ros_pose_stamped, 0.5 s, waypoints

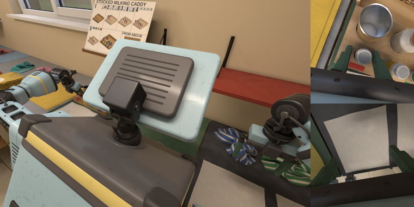R 373 -327 204, 0 0 -100, 0 -100 0, 110. L 472 687 58, 47 8 -88, 17 -99 0, 43. Base. Camera -35 -173 607, 72 39 -57, 50 -86 5
right_pose: {position: {x: 0.3729, y: -0.3274, z: 0.2037}, orientation: {x: -1.000, y: 0.000, z: 0.000, w: 0.000}}
right_gripper: {position: 0.1100}
left_pose: {position: {x: 0.4724, y: 0.6866, z: 0.0580}, orientation: {x: -0.966, y: -0.081, z: -0.246, w: 0.019}}
left_gripper: {position: 0.0429}
base: {forward: 0.0000, left: 0.0000, turn_left: 0.000}

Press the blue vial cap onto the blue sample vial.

left_pose: {position: {x: 0.4557, y: 0.6835, z: 0.0908}, orientation: {x: -0.966, y: -0.081, z: -0.245, w: 0.019}}
